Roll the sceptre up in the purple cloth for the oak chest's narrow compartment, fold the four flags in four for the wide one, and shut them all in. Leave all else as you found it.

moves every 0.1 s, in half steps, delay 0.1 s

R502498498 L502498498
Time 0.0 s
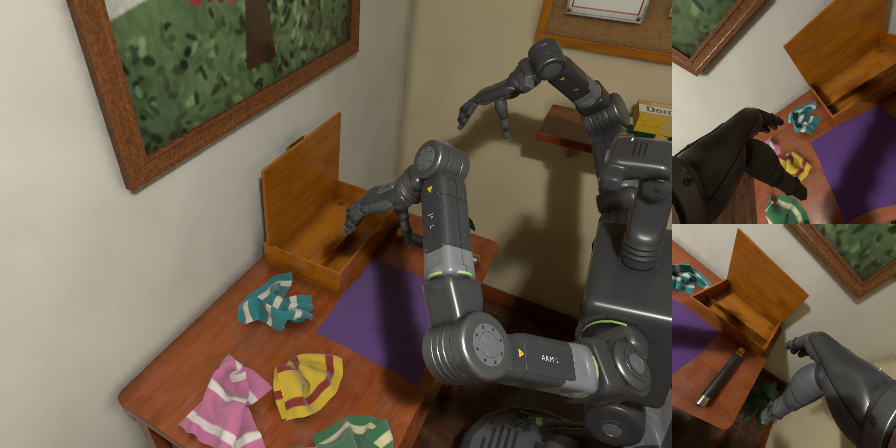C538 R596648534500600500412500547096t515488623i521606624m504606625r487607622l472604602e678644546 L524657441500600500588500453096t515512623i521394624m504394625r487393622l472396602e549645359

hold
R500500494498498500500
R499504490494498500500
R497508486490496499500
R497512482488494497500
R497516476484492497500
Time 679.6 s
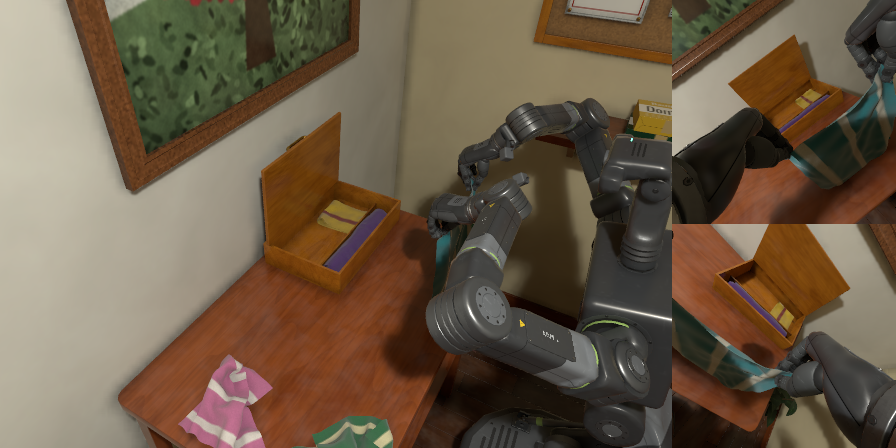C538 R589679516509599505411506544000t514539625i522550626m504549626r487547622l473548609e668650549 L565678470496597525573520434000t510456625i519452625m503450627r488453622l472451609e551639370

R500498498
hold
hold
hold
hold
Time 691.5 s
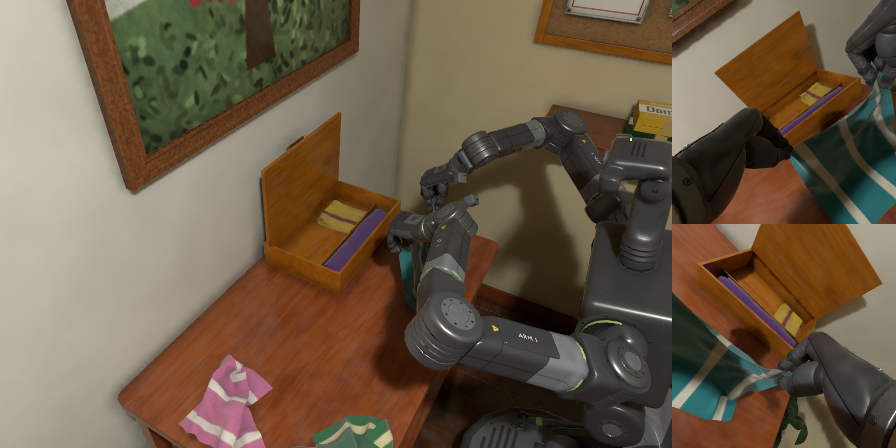C538 R568702525508600504410505544000t514539625i522550626m504549626r487547622l473548609e656658551 L543698480495596526572522434000t510457625i519452625m503450627r488453622l472451609e544652374

R473528512 L475530513
R475528513 L475528513
R475528513500500502500 L473528512502500502500e496514508
R475528513 L473528510
R473528512502500502500 L473528512504500502500
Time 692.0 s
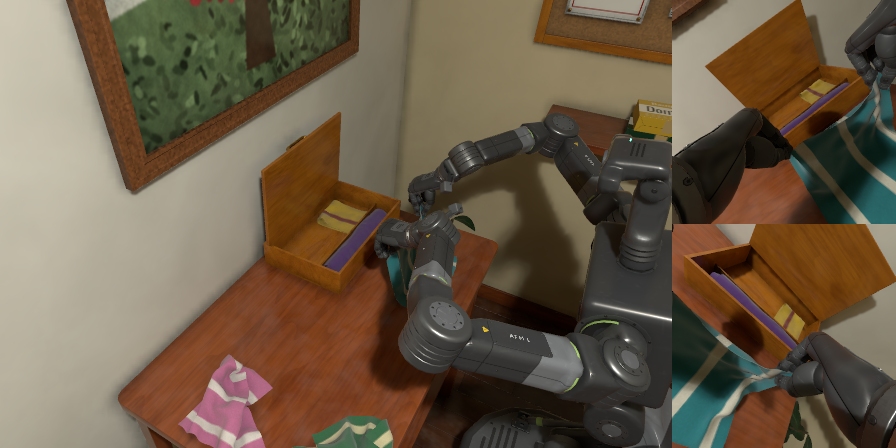C538 R561711529506600505410503544000t514539625i522550626m504549626r487547622l473548609e652661550 L536706484494596526572523435000t510457625i519452625m503450627r488453622l472451609e542658376

R473530512502500502500 L475530513
R473528512502500502500 L475528513
R475528513 L473528512
R477526511502500504500 L475528511502500502500
R479522509 L479522509
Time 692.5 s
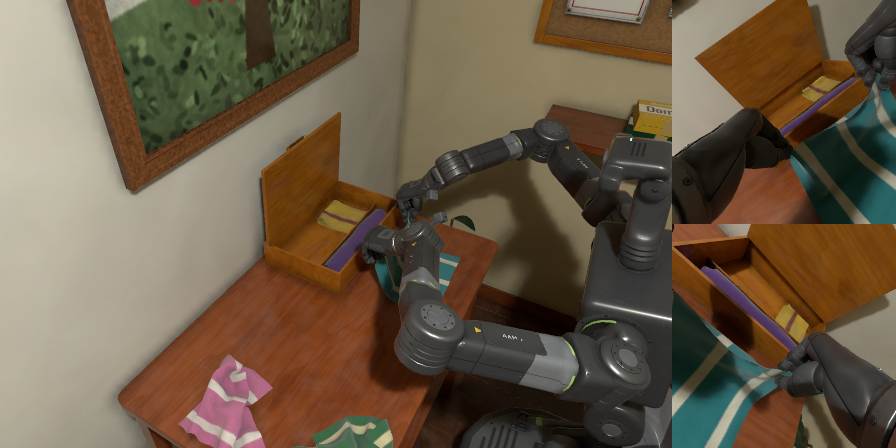C538 R553719533505600506410502544000t514539625i522550626m504549626r487547622l473548609e647665550 L529715487493596528572524435000t510457625i519452625m503450627r488453622l472451609e540663379

R486514505 L486514505
R494506502 L494506502
hold
hold
hold
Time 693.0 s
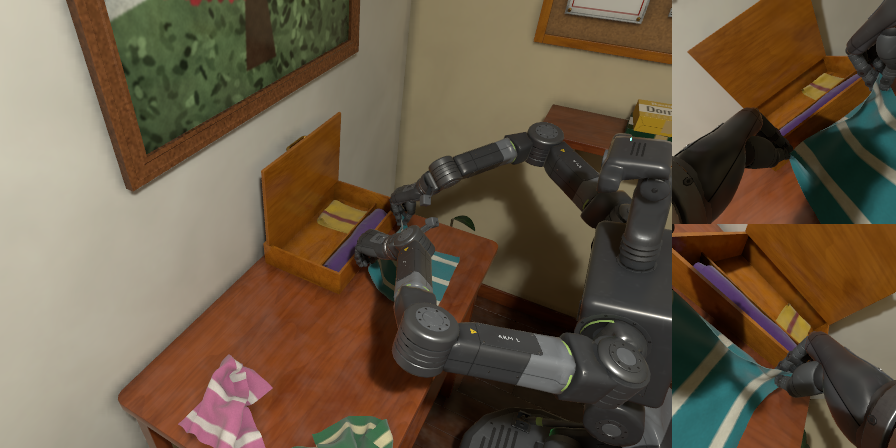C538 R550723534503600506410500544000t514539625i522550626m504549626r487547622l473548609e644667549 L525719489492596528572525435000t510457625i519452625m503450627r488453622l472451609e540667381

hold
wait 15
R506494496498498502500 L508496495
R514492495498496506500 L517492491500498500500
R523488491496494508500 L527488488498498500500e502488498
R529486488493492510500 L535486484496498500500e504482500
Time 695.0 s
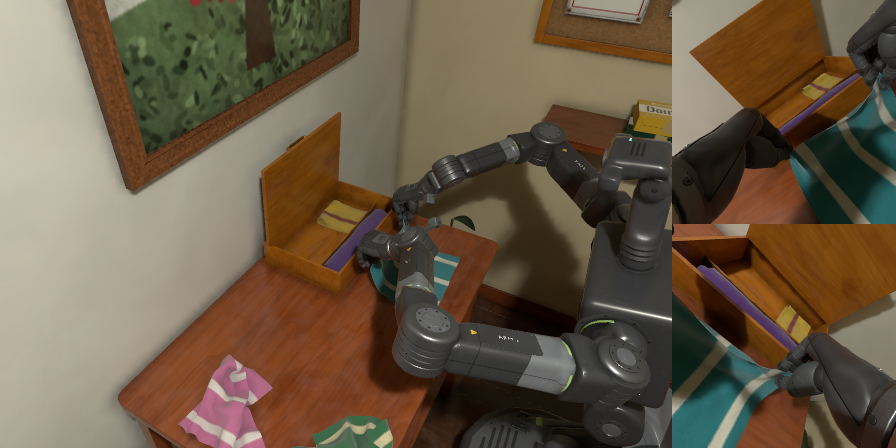C538 R552722534501600505409499542000t514539625i522550626m504549626r487547622l473548609e647668550 L528718488492596528572525435000t510457625i519452625m503450627r488453622l472451609e540666380

R531484488493492512500 L537486482496498498500e504482498
R531486490493492512500 L537488482496498498500
R531490488495494512500e545506511 L535492482
R533494486497496510500e542506509 L537496480
R533500482500496508500e536506506 L537502478
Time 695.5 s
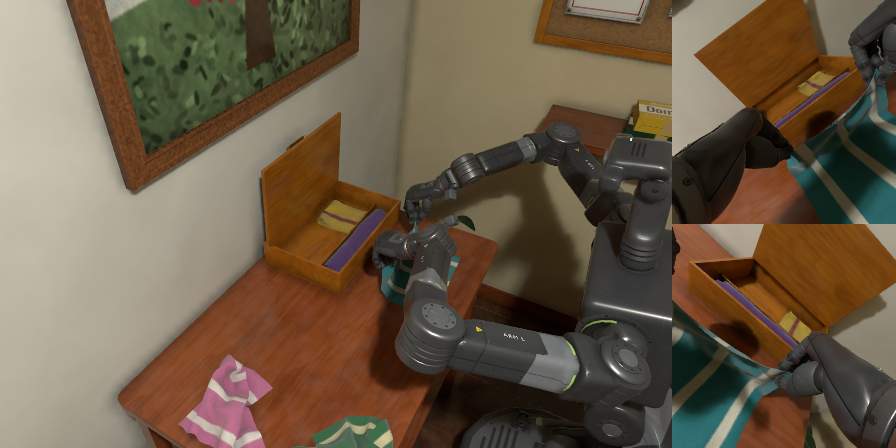C538 R559719531490600500407491537000t514539625i522550626m504549626r487547622l473548609e658669554 L537716484493596525573522436000t510457625i519452625m503450627r488453622l472451609e541662379

R533502480500498506500 L535506478
R531508480502500506500 L535512480
R529510482502500506500 L533514482
R529514484502500506500 L533518482500500502500
R529516484504500506500 L531520482502500502500e498508500
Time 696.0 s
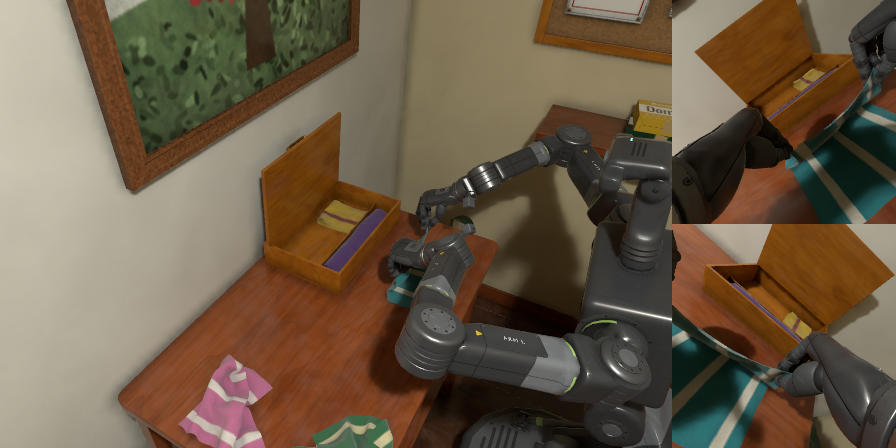C538 R567721527484599500408485536000t514539625i522550626m504549626r487547622l473548609e667672555 L546718479492596525573523436000t510457625i519452625m503450627r488453622l472451609e540663377

R529518484504500506500 L531522482502500502500e498510502
R527520484504500506500 L529522482504500504500e498516504
R527520486504500508500 L529526482504500506500e496520504
R527524486503500510500 L527528482506500506500e496524504
R525524486503500510500 L527528484507500508500e496528508
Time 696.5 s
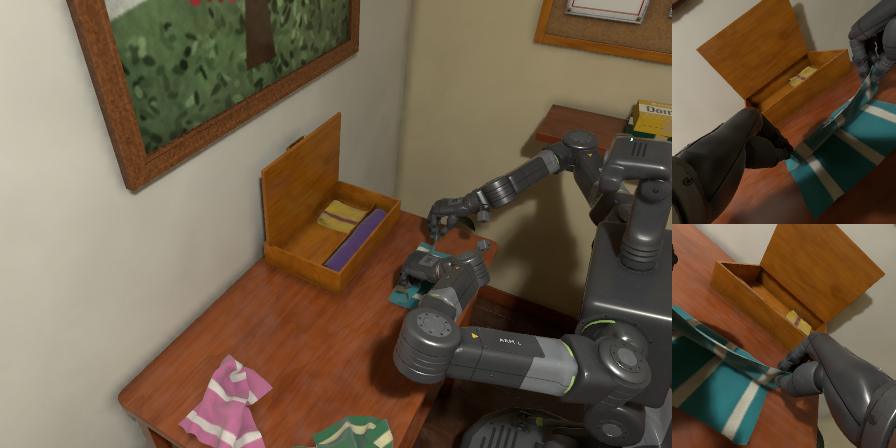C538 R574727523477597503409478535000t514539625i522550626m504549626r487547622l473548609e673676556 L554725475489595528572527436000t510457625i519452625m503450627r488453622l472451609e540667378

R523524483503500510500 L525530484507500508500e496532508
R519518487504500508500 L521522487506500506500e499526512
R515514491504500506500 L517516491504500504500e498518508
R508506495 L510508495504500502500
hold
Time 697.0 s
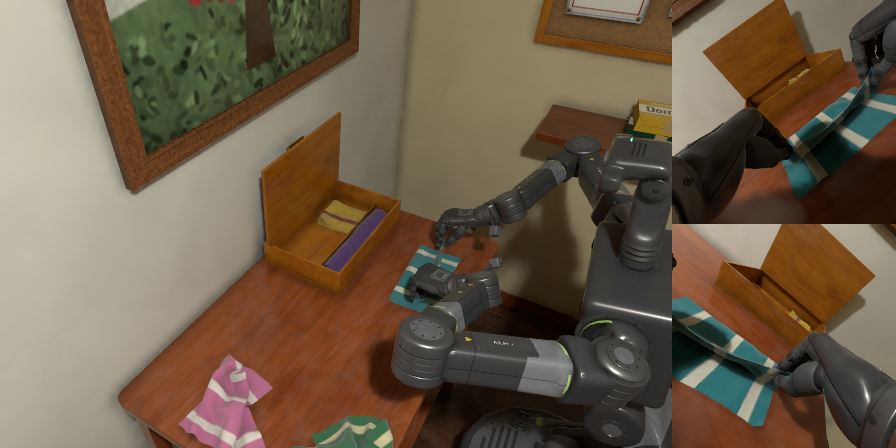C538 R579732521470595506411470534000t514538625i522550626m504549626r487547622l473548609e678681556 L559731473483593533570535438000t510457625i519452625m503450627r488453622l472451609e539673380

hold
hold
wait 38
R504502496500500502500 L502502496502500502500
R508508493502500504500 L506508494
R511514491502500506500 L511516491504500504500
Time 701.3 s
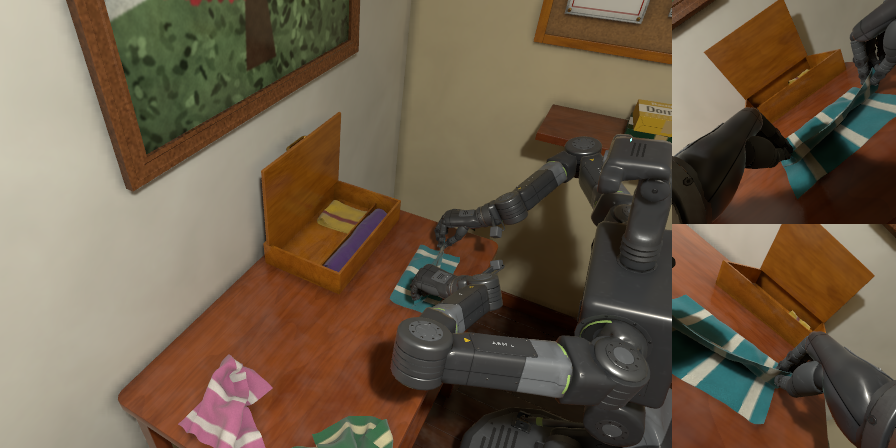C538 R579733521469595506411469534000t514538625i522550626m504549626r487547622l473548609e679681556 L559732472482592534570536439000t510457625i519452625m503450627r488453622l472451609e539675380

R513518491504500506500 L513520489506500506500
R515520491504500506500 L513522491506500506500
R515518489504500508500 L513522491506500506500
R511514491 L511518491e503518510
R508510493502500504500 L508512493504500502500e502510506
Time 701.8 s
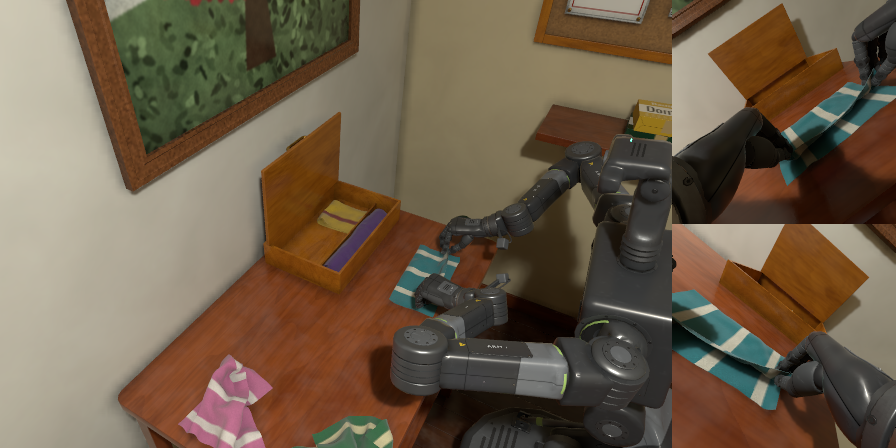C538 R582738519463593509414463533000t514538625i522550626m504549626r487547622l473548609e681685556 L562738470478590538568542440000t510457625i519453625m503450627r488453622l472451609e538681381

L506504496502500502500
hold
L500498498
hold
hold
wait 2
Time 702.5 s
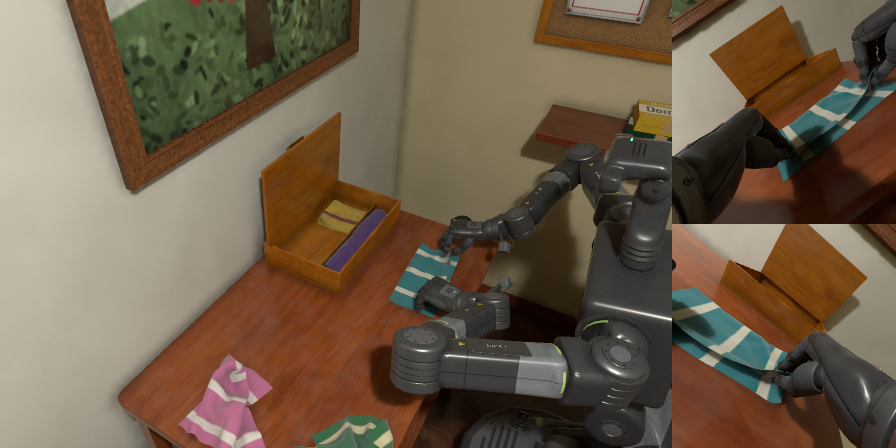C538 R583739518462592509414461533000t514538625i522550626m504549626r487547622l473548609e681686555 L563739470477589539568543440000t510457625i519453625m503450627r488453622l472451609e538682382

L500498496
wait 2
L500498498
hold
Rt503520493i498489496l499501500 Lt507477491
Rt502512495i499496498m500500498r500505500l499505501 Lt506486495i501505498m501502498r499495500l499495500
Rt502499499i500507500m500510500r500510500l499511501 Lt505503499i501492501m500492499r500491500l499488501
Rt502491499i500514500m500512500r500520502l499518501 Lt505513500i501486501m500486499r499480502l499481501
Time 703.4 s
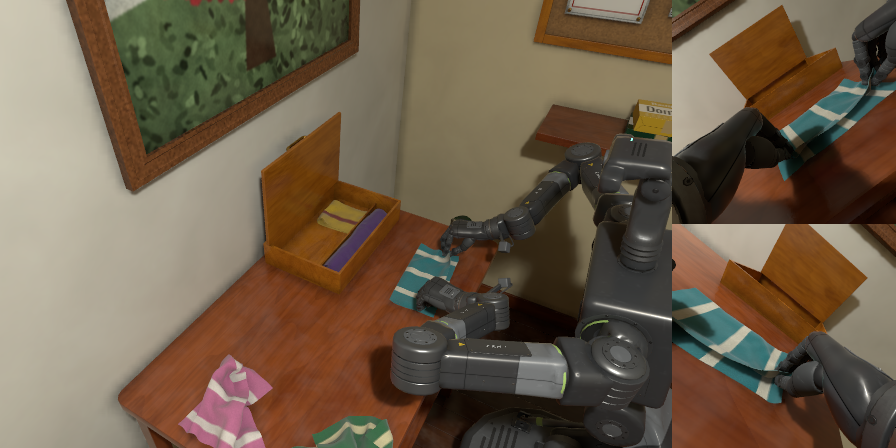C538 R583739518462592509414461533000t513538625i521550625m504550626r487549622l472551610e681686555 L563739470477589539568543440000t511457625i520453624m504450627r487451622l472449609e538682382

Rt502490500i500516500m500514500r500514501l500513499 Lt505515500i501481501m500484500r500486501l500486500
Ri500512500r500508499l501507499 Lt505514500i501482499m501490499r500492499l501493499
Ri500504500r500502498l501503499 Lt501506500i501492499m501497499r500498498l501498499
Lt500501500m500501499r500499499
Ri500499500 Li500502500
